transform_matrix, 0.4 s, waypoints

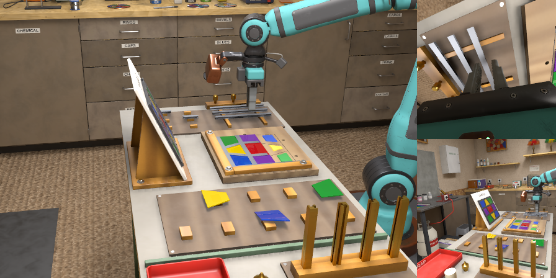R 428 -243 40, 0 0 -100, 37 93 0, 22. Camera 1216 969 571, -43 -80 -41, -89 46 1
matrix: -0.927 0.374 0.002 0.428 0.374 0.927 0.004 -0.243 -0.001 0.004 -1.000 0.040; gripper: 0.022

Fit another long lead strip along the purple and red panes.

matrix: -0.960 0.280 0.000 0.445 0.280 0.960 0.002 -0.255 0.001 0.002 -1.000 0.013
